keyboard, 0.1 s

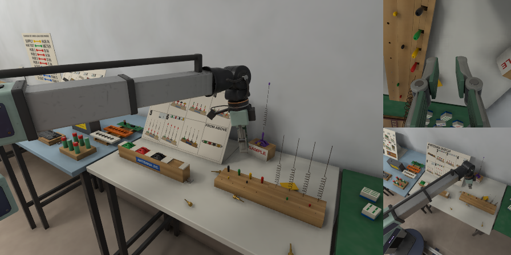R 167 362 650, 18 98 -8, 28 2 96, 21. Base. Camera 476, -1 41 91, 100 2 0

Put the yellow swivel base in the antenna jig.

> d1 r8 s1 e1 z39
